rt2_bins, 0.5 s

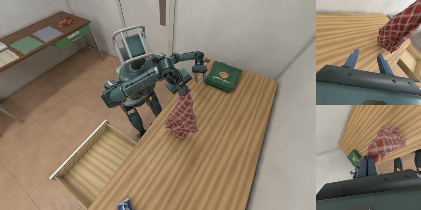R 458 26 1347, 18 50 -85, -18 -83 -53, 3. L 326 379 1073, 67 -55 -49, -53 -82 21, 55. Base. Camera 740 -378 1902, -46 35 -82, 65 76 -4

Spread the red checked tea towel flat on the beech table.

0 109 165 195 151 115 134 244 134 139 121 111 96 125 129 128 128 128
